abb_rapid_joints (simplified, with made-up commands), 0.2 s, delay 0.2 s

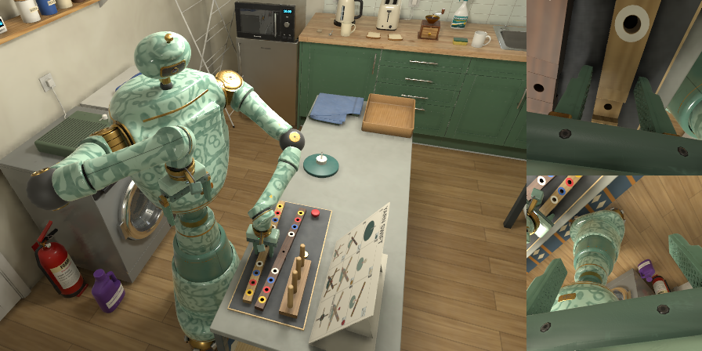R joints 120 48 -93 113 -109 123 -157, 371 -225 442, 0 0 -100, 0 -100 0, 110. L joints 66 13 -106 83 88 -80 38, 381 28 22, 0 2 -100, -89 -46 -1, 46. Torso joints 466. Base. Camera 994 -567 1127, -54 54 -65, 72 69 -3
T_ROB_R: MoveAbsJ [119.6,48.1,-93.4,112.8,-109.2,123.1,-156.9], v10, fine, tool0;
T_ROB_R: g_MoveTo 110.0;
T_ROB_L: MoveAbsJ [66.3,13.5,-105.7,83.3,88.4,-79.9,38.4], v10, fine, tool0;
T_ROB_L: g_MoveTo 45.9;
Set_torso [465.7];
Set_base [0.0,0.0,0.0];

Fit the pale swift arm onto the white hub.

T_ROB_L: MoveAbsJ [66.3,13.5,-105.7,83.5,88.3,-79.9,38.6], v10, fine, tool0;
T_ROB_L: g_MoveTo 0.0;
Set_base [0.2,-0.1,0.0];
